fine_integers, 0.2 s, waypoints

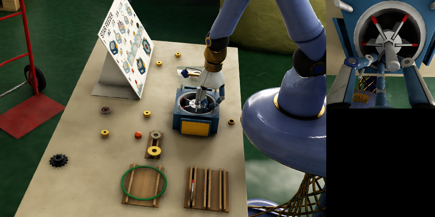R 355 -4 76, 1 5 -100, -33 -94 -5, 13, tips 0 -16 146, 11 7 144, -12 8 145. Base. Camera 167 1191 980, 22 -76 -61, -95 -31 4
35537,-415,7625,-30508,5198,-87,1314,0,-1634,14604,1056,718,14426,-1240,771,14504,0,0,0

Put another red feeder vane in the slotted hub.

35542,-407,8104,-30507,5203,-87,1905,0,-1790,14636,1656,918,14626,-1361,824,14550,2,-1,0
